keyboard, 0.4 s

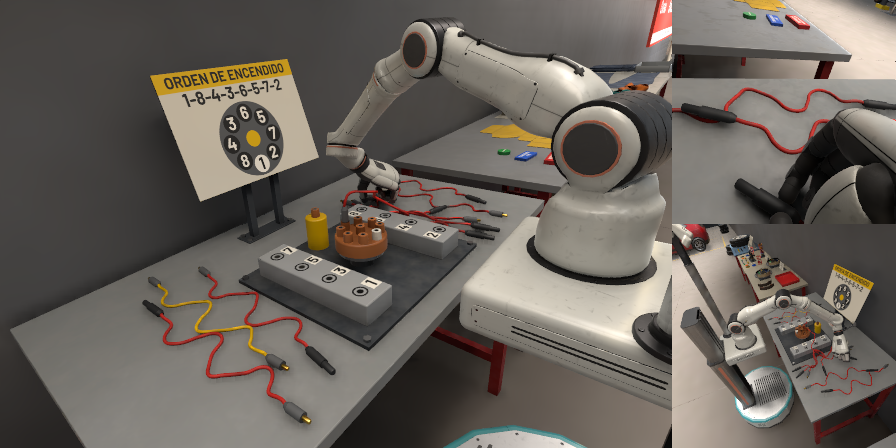R 102 505 1237, -8 93 36, 97 0 22, 2, tips 24 48 155, 26 81 158, 9 62 105, -14 57 94, -30 56 85. Base. Camera 1328, -3 43 90, 100 7 0

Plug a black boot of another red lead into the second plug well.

> f1 x2 thumb 4 27 -15 index 6 -24 -16 middle 0 0 -8 ring 0 0 -6 little 0 2 -6
